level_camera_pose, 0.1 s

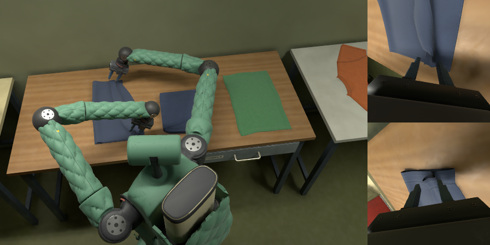R -468 1469 1469, -50 86 -8, 85 51 13, 42. L -292 1470 1062, -50 87 0, 87 50 0, 42. Base. Camera 1656, -1 80 60, 100 2 0
R383867617450586492585551513042 L427867516450587500587550500042 B500500500

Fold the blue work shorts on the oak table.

R383865616457590493589543515042 L426865516457590498590543504042
